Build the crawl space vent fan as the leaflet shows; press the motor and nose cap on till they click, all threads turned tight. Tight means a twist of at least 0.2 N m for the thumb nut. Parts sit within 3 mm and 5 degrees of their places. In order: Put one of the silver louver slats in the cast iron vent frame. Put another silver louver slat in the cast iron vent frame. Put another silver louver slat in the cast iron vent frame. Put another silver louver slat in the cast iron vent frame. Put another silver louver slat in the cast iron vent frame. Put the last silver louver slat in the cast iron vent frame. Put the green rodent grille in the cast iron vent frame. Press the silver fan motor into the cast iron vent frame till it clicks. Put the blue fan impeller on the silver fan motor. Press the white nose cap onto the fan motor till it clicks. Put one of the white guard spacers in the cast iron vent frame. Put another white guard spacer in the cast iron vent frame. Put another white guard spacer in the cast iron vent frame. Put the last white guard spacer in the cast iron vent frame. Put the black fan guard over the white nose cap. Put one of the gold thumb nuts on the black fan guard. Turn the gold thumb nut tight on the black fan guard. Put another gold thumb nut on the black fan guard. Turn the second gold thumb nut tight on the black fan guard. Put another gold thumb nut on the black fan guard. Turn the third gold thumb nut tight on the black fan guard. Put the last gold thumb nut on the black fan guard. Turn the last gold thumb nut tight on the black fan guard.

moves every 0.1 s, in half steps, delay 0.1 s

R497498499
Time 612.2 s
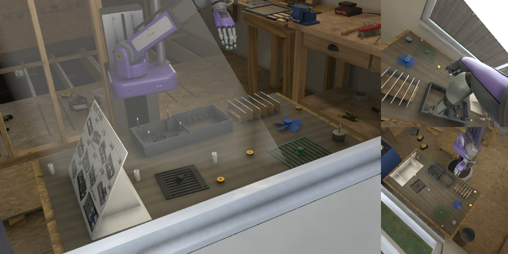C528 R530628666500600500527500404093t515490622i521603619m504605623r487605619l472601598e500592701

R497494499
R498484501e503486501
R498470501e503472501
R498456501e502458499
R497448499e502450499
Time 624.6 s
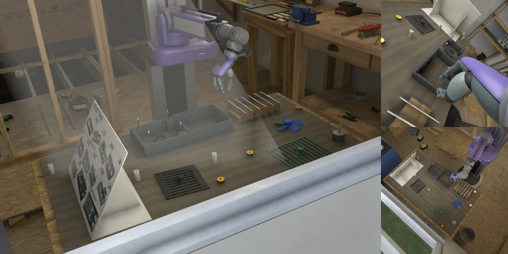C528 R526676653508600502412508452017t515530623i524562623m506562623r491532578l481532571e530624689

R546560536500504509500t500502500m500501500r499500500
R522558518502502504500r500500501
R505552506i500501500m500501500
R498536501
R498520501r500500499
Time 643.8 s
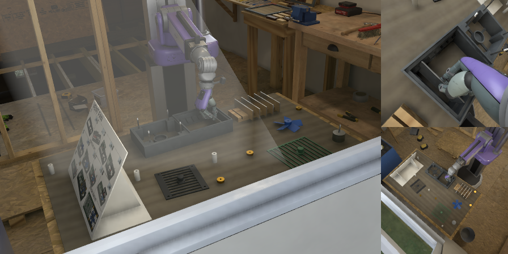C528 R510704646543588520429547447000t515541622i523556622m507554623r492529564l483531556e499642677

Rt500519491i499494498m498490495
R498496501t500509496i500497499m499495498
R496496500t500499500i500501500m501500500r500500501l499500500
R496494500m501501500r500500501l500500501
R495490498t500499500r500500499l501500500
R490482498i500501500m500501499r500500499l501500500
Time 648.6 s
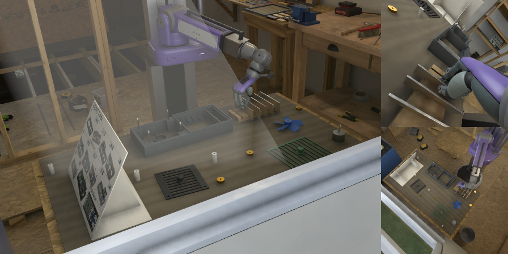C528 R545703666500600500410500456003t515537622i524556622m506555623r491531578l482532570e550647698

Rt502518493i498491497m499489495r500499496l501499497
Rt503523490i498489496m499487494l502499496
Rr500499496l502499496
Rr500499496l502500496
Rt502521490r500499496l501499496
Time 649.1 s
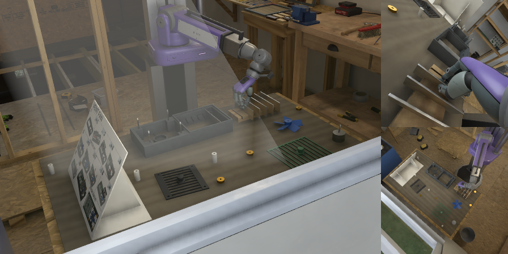C528 R545703666500600500410500456000t516540622i524553621m509553623r492530575l483531566e550647698

Rr500499496l501499496
Rr500499496l501499496
R497484499
R497458499i497492497m496488493r500499496l500500498
R495430498
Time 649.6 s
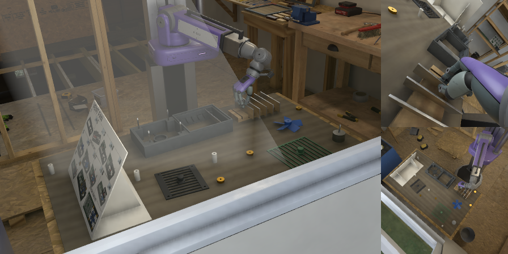C528 R545700665500600500410500456000t516540622i524553621m509553623r492529570l484530560e550646698

R487408495501502497500r500499496l500501499
R463418482505500491500
R429446463510500484500i498490497m501490495r500500496l500501499
R404476448513500481500
R390492442516498477500
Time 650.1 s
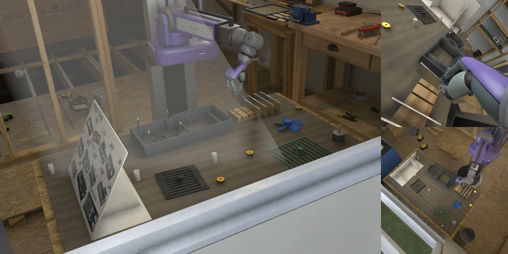C528 R535682660508600505410510456000t515540622i523555621m505552623r492528566l483531557e540630693

R384498438515498475500
R383500437515500475500
R390500442514500478500
R401502448513498481500
R426512462508498485500
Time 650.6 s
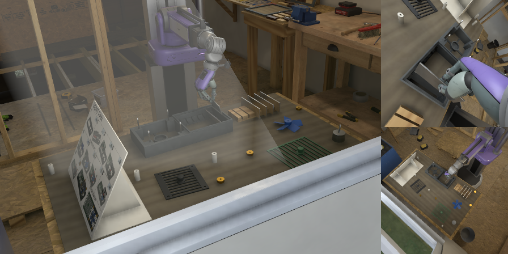C528 R506682644530593520416536459000t516540622i523554621m507553623r492528565l483531557e507625674

R458528478505500493500
R483532493
R496524500
R499514503
R498506501
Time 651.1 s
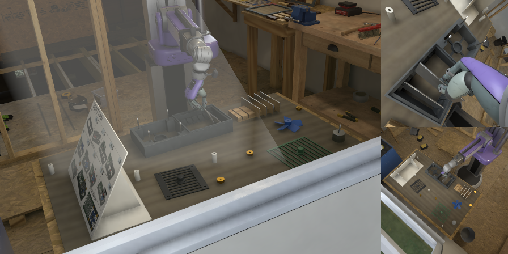C528 R498689639535591524418542460000t516540622i523554621m507553623r492528565l483531557e496630666

R498502501
hold
hold
R498498501499500498500t501521490i499491497r500501498l501500500
hold
hold
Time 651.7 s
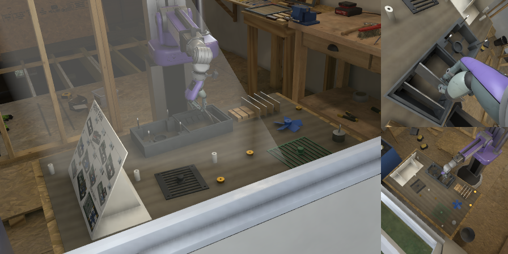C528 R498690639535591524419542460000t515540622i523554621m507553623r492528565l483531557e495631666

R500500500499498498500
R499500503498494496500
R497500504497492495500
R497502504497492493500
R499504503496492495500
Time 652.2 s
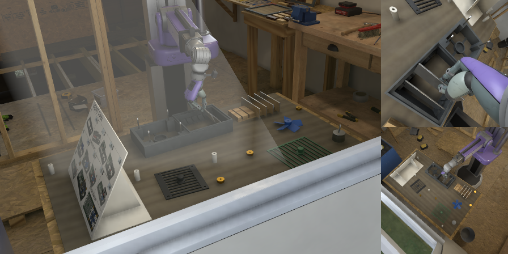C528 R498690640537590524422544456000t515540622i524554621m507553623r492529564l483531556e494631667

R502506504
R504508503
R504508500
R504508498
R504508500
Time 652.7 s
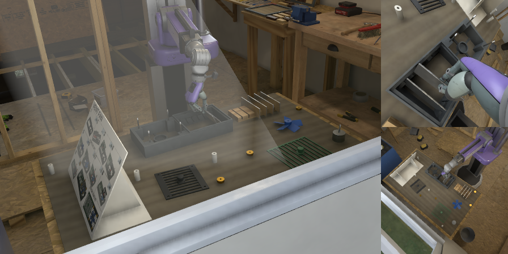C528 R499692640537590524423544453000t515540622i524554621m507553623r492529564l483531556e494633669

R504508503499502498500
R503508505496502497500
R501508506494502496500
R501508506494504496500
R503508505495504498500
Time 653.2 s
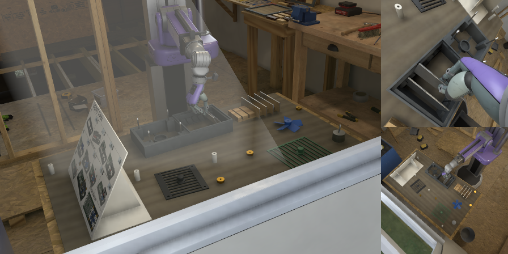C528 R500695641539590520424544453000t515540622i524553621m507553623r492529564l483531556e494635671

R502508504
R502508504
R504508503
R504508503
R502508504
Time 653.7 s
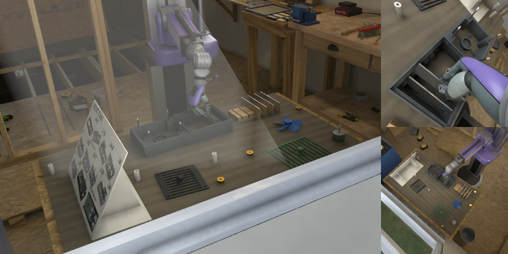C528 R502698642540590518423544453000t515540622i524554621m507553623r492529564l483531556e495637673

R502510504
R503510501
R497496499
R499496498
hold
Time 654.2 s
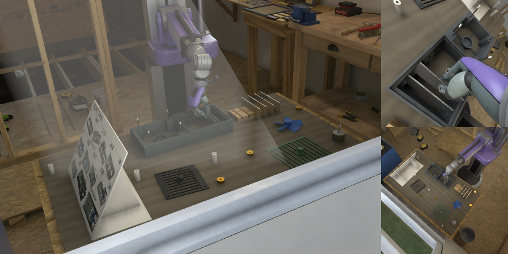C528 R502699642540590518423544453000t515540622i524554621m507553623r492529564l483531556e495638673

hold
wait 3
R497496499
R496494497
R496496495502502499500
R494500496502504499500
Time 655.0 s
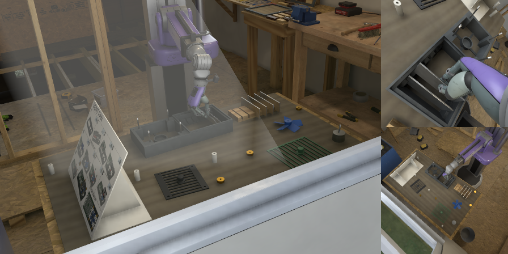C528 R502698642540590518423544453000t515540622i524554621m507553623r492529564l483531556e495638673

hold
hold
R501500502
R504498503
R503500501
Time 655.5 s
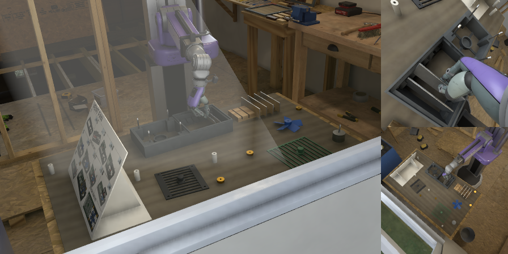C528 R501699641541590518422544455000t515540622i524554621m507553623r492529564l483531556e494638672

R500502500
R500506500
R503508501
R500498500
hold
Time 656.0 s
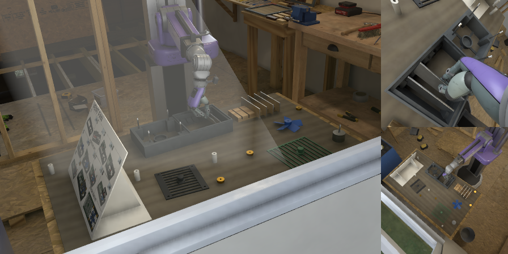C528 R501699642541590518422544455000t515540622i524553621m507553623r492529564l483531556e495639672

R499500498
hold
hold
hold
hold
R502502499
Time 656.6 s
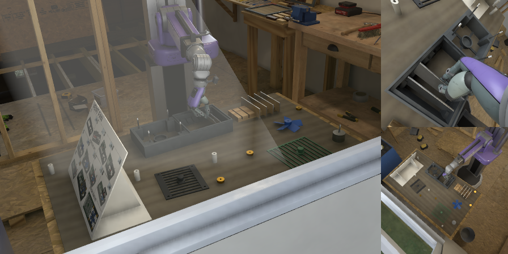C528 R501699642541590518422544455000t515540622i524553621m507553623r492529564l483531556e495639672

R504506498
R504508500
R504510500501500502500
R499498498500500500500
Rt503521490i498492497
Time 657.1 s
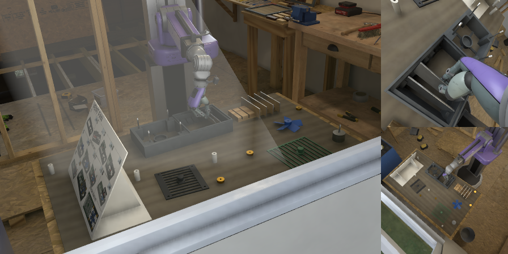C528 R502700642540590518422544455000t514539622i524553621m507553623r492529564l483531556e495639672

hold
hold
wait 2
R502502499501500502500
R504506498
R504508498
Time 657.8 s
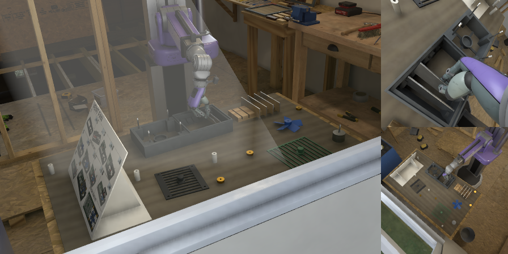C528 R502699642540590518422544455000t515539622i523553621m507553623r492529564l483531556e495639672

R504512500498500501500
R499498498500500500500
Rt504522490
hold
R500500500
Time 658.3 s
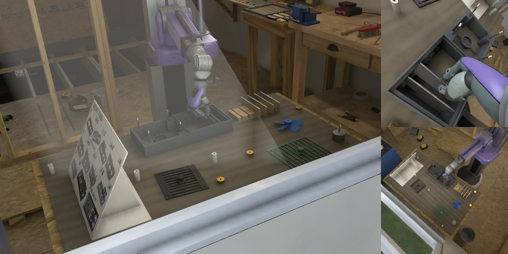C528 R502699642540590519422544456000t514539622i523553621m507552623r492529564l483531556e495639672

hold
hold
R502500499
R503506501497502499500
R504510500
R507512501
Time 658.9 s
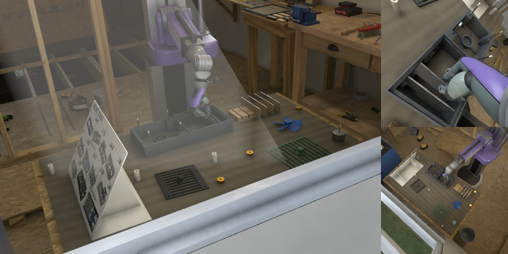C528 R502700642540590518422544456000t514539622i523553621m507552623r492529564l483531556e495639672

R499498498
hold
Rt505523489
hold
hold
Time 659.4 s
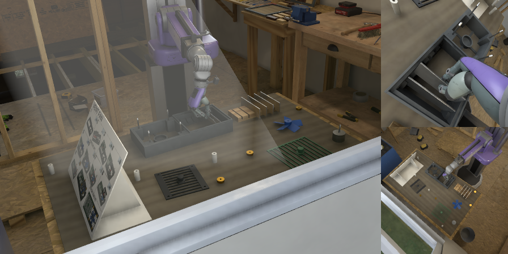C528 R502700642540590517422544456000t515539622i523553621m507552623r492529564l483531556e495639673

hold
R502500499
R503504501500498500500
R503508501
R505510502
R500500500
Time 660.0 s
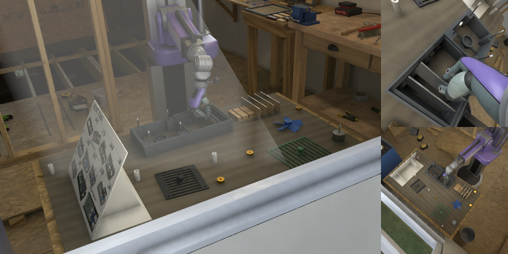C528 R502700642540590518422543455000t515539621i523553621m507552622r492529564l483531556e495640673

hold
hold
R500500500
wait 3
R502502499
R503506501502500499500
R503510501
R505512502
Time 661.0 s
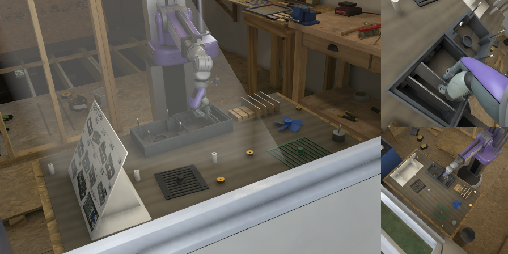C528 R502700642540590518422544455000t515539621i523553621m507552623r492529564l483531556e495640672

R500500500
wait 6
R500502500
R503506501
R503508501
R505512502
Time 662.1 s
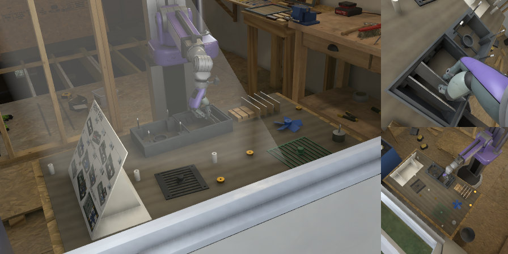C528 R502701642540590518422544455000t515539621i523553621m507552623r492529564l483531556e495640672

R505514502
R499498498
hold
hold
hold
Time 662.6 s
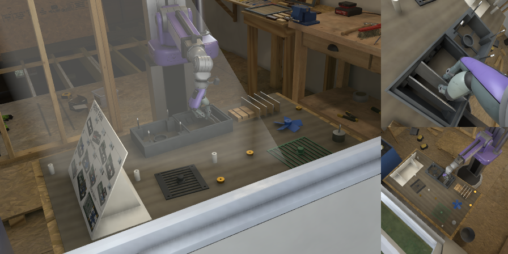C528 R502701642540590519422544456000t515539621i523553621m507552623r492529564l483531556e495640672

hold
hold
R497494499
R495488498
R491482495
R489478496
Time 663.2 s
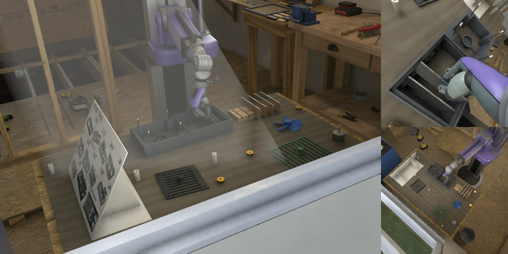C528 R502699642540590519422544456000t516539621i523553621m507552623r492529564l483531556e495639672

R488476497
R488476497
R489476496
R491476495
R492478497
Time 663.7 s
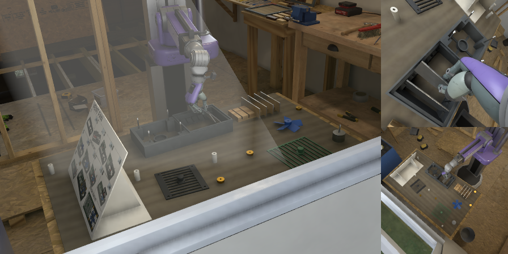C528 R499693640540590518422544455000t516539621i523553621m507552623r492529564l483531556e493634671

R490482498
R493486499
R495490498
hold
R498498501
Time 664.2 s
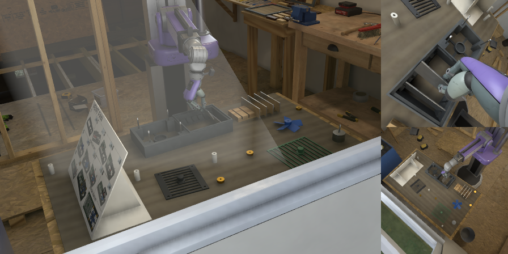C528 R498690639540590518422544455000t516539621i523553621m507552623r492529564l483531556e492631670

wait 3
R500500500501498502500
R503500501505494506500
R504500503508492512500
R505500502511492513500
R505504502510492511500
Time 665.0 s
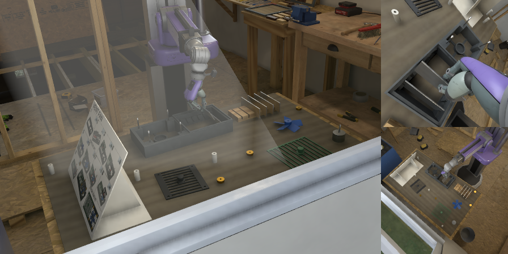C528 R498690640535591523422542454000t516539621i523553621m507552623r492529564l483531556e494631669

R504506503
R504508503
R504508500
R504506498
R504506500
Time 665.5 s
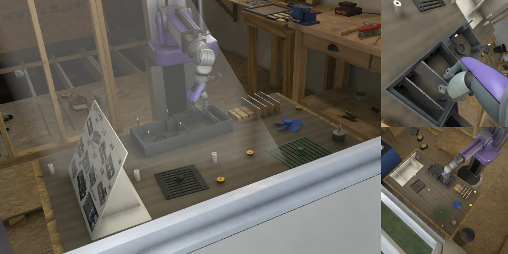C528 R499692640530591528421540453000t516539621i523553621m507552623r492529564l483531556e498633667

R504508503497502499500
R503508505495502498500
R501508506494502496500
R499508507494504496500
R501508506495504498500
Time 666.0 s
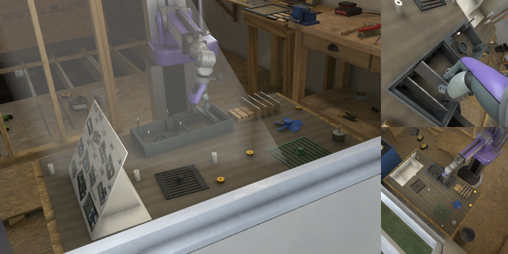C528 R501695641531592525421540453000t516539621i523553621m507552623r492529564l483531556e498635669

R503508505
R502508504
R502508504499500498500
R504508503
R504510503
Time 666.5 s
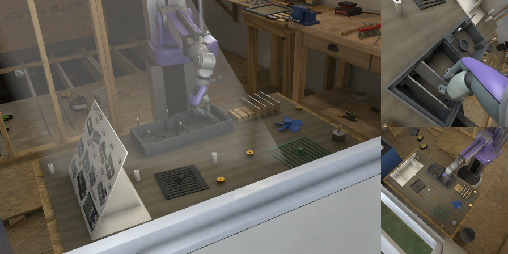C528 R502697642533592522421539453000t516539621i523553621m507552623r492529564l483531556e498637671

R502510504
R502508504
R503508501
R503508501
R504508503
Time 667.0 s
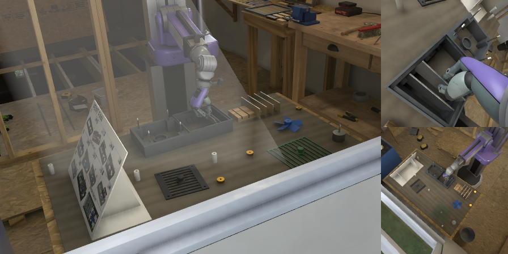C528 R503700642533592522421540453000t516539621i523553621m507553623r492529564l483531556e499640671

R498498501t503522490i498493497m498490495
hold
hold
Ri499492497m501492496
hold
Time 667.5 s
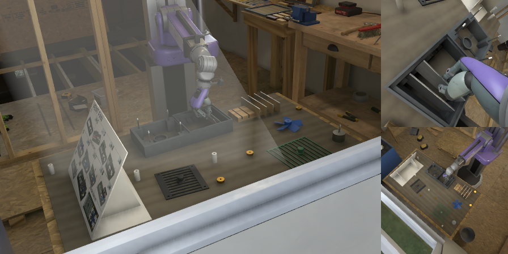C528 R503701642533592522421540453000t515540621i523554621m504553623r492529564l483531556e499640671

hold
Rt502520490m499490495
R497496499
R497494499
R497492499
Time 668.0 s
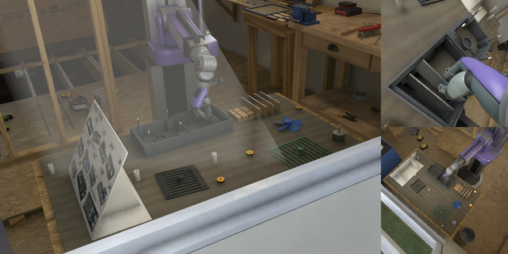C528 R503700642533592522421540453000t516540621i525554621m506553623r492529564l483531556e499640671

R495490498
R495490498
R496492500
R496492502
R496492502501502502500
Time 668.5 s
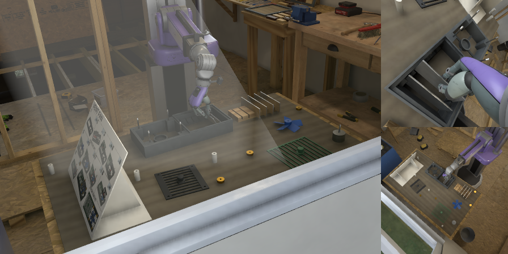C528 R502698642533592522421540453000t516540621i525554621m506553623r492529564l483531556e498638671

R500494500503504501500
R503496501503504501500
R504498503503504501500
R504502503
R498504501500500500500
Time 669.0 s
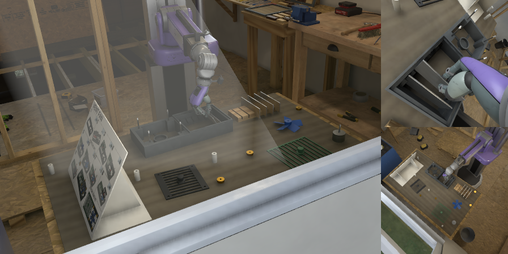C528 R502698642533592523419539457000t516540621i525554621m506553623r492529564l483531556e499637670

R496502500
Rt501519491i497490496
R501502502
R504504503
R504506503
